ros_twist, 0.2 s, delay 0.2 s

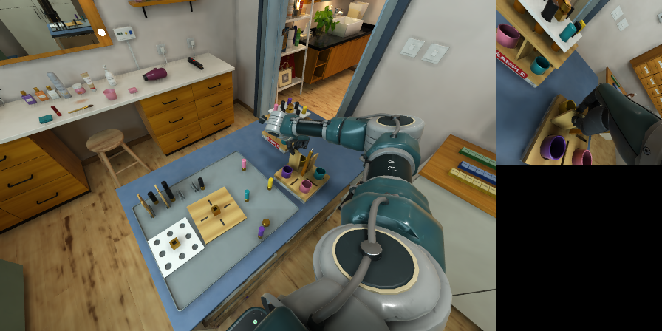R 470 -583 140, -20 -7 -98, 1 -100 7, 0, tips 16 38 124, 16 53 126, 6 45 63, -10 42 56, -22 42 51. Base. Head -39 48. Camera 158 -56 714, 50 -42 -76, -63 -78 2

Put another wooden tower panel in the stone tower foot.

twist: {linear: {x: -0.019, y: 0.009, z: -0.006}, angular: {x: 0.00, y: -0.20, z: 0.04}}
gripper: {position: 0.000}
thumb: {thumb_x: 0.000, thumb_y: 0.000, thumb_z: 0.000}
index: {index_x: 0.000, index_y: 0.000, index_z: 0.000}
middle: {middle_x: 0.000, middle_y: 0.000, middle_z: 0.000}
ring: {ring_x: 0.000, ring_y: 0.000, ring_z: 0.000}
little: {little_x: 0.000, little_y: 0.000, little_z: 0.000}
cmd_vel: {linear: {x: 0.000, y: 0.000}, angular: {z: 0.00}}
head: {pan: 0.00, tilt: 0.00}
